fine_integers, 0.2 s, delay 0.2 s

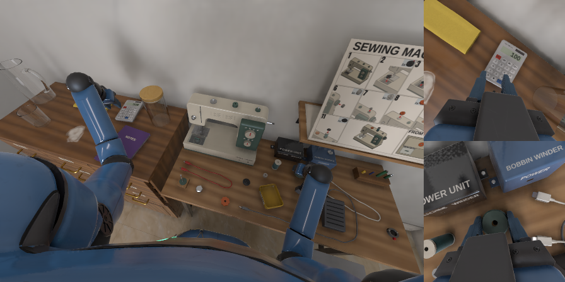R 535 -345 21, 51 -13 -85, -25 -97 0, 56. L 588 598 228, 46 19 -87, 37 -93 0, 36. Base. Camera 102 15 757, 57 12 -81, 20 -98 0
53451,-34545,2116,29314,-3737,8299,5555,58822,59775,22786,-28867,-5585,-7750,3625,0,0,0

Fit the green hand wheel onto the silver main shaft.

53515,-34440,3175,29397,-3782,8270,4564,58816,59775,22784,-28867,-5585,-7751,3625,7,-6,-4
